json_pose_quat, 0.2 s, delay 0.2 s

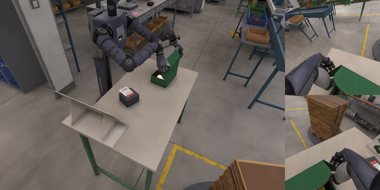R 567 -89 991, 22 32 -92, 43 -88 -20, 30, tips 15 24 125, 21 70 125, 4 69 125, -12 70 121, -27 72 109. L 611 157 991, 10 -37 -92, -71 -68 20, 30, tips 15 -25 124, 21 -70 126, 4 -69 125, -12 -70 121, -27 -71 109. Base. Camera 783 -1200 1721, -25 69 -68, 92 38 4
{"right": {"position": [0.567, -0.089, 0.991], "rotation": [0.136, -0.959, -0.205, -0.143], "gripper": 0.030, "thumb": [0.015, 0.024, 0.125], "index": [0.021, 0.070, 0.125], "middle": [0.004, 0.069, 0.125], "ring": [-0.012, 0.070, 0.121], "little": [-0.027, 0.072, 0.109]}, "left": {"position": [0.611, 0.157, 0.991], "rotation": [0.156, 0.908, -0.371, 0.116], "gripper": 0.030, "thumb": [0.015, -0.025, 0.124], "index": [0.021, -0.070, 0.126], "middle": [0.004, -0.069, 0.125], "ring": [-0.012, -0.070, 0.121], "little": [-0.027, -0.071, 0.109]}, "base": [0.000, 0.000, 0.000]}

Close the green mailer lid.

{"right": {"position": [0.559, -0.097, 1.022], "rotation": [0.122, -0.958, -0.228, -0.126], "gripper": 0.036, "thumb": [0.015, 0.021, 0.125], "index": [0.021, 0.073, 0.125], "middle": [0.004, 0.072, 0.125], "ring": [-0.012, 0.073, 0.121], "little": [-0.027, 0.075, 0.109]}, "left": {"position": [0.606, 0.169, 1.022], "rotation": [0.145, 0.903, -0.392, 0.100], "gripper": 0.036, "thumb": [0.015, -0.022, 0.125], "index": [0.021, -0.073, 0.126], "middle": [0.004, -0.072, 0.126], "ring": [-0.012, -0.073, 0.121], "little": [-0.027, -0.074, 0.109]}}
